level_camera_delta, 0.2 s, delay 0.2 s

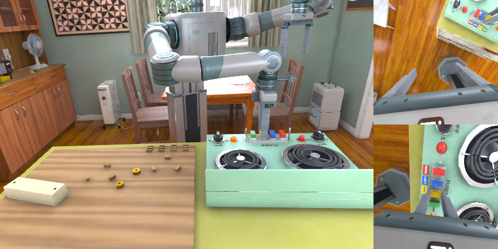R 263 409 831, 0 100 -1, -10 -1 -100, 34. L 475 177 1145, 0 100 0, -88 0 -47, 128. Base. Camera 507, -2 40 92, 100 5 0

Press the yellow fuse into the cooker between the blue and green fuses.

R500526501501501500490 L500500499500500500500 B500500500
